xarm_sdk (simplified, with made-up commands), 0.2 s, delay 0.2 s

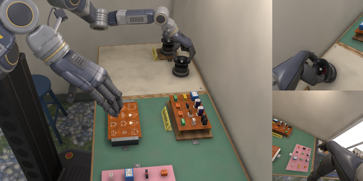R 356 -263 377, 0 0 -100, 100 0 0, 96, tips 15 -12 123, 21 106 124, 4 106 125, -13 107 122, -28 104 102. L 533 427 90, 0 0 -100, -100 -8 0, 44, tips 18 -18 125, 23 -77 125, 6 -77 125, -10 -40 66, -21 -39 60. Base. Camera 555 -682 777, -18 75 -63, 98 21 -2
right.set_servo_cartesian([355.8, -262.8, 376.6, -179.9, 0.0, 90.0])
right.set_gripper_position(850)
right.move_thumb(14.9, -12.0, 123.1)
right.move_index(21.1, 105.7, 124.2)
right.move_middle(3.9, 106.3, 125.3)
right.move_ring(-12.5, 106.7, 121.6)
right.move_little(-28.2, 104.4, 102.2)
left.set_servo_cartesian([533.3, 427.2, 90.2, 179.7, 0.1, -85.7])
left.set_gripper_position(393)
left.move_thumb(17.6, -17.8, 124.5)
left.move_index(22.7, -77.2, 125.3)
left.move_middle(6.1, -77.1, 124.7)
left.move_ring(-10.2, -40.0, 66.1)
left.move_little(-21.5, -39.1, 59.5)
base.move(0.0, 0.0, 0.0)

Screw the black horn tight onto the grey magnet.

right.set_servo_cartesian([356.5, -262.2, 376.8, -179.9, 0.1, 90.0])
left.set_servo_cartesian([532.6, 427.7, 84.6, 179.6, -0.3, -128.9])
left.set_gripper_position(482)
left.move_thumb(12.6, -11.2, 124.3)
left.move_index(24.6, -81.2, 125.3)
left.move_middle(6.4, -81.2, 125.7)
left.move_ring(-10.2, -40.0, 66.2)
left.move_little(-21.2, -39.1, 59.7)
base.move(-0.2, 0.0, 0.0)
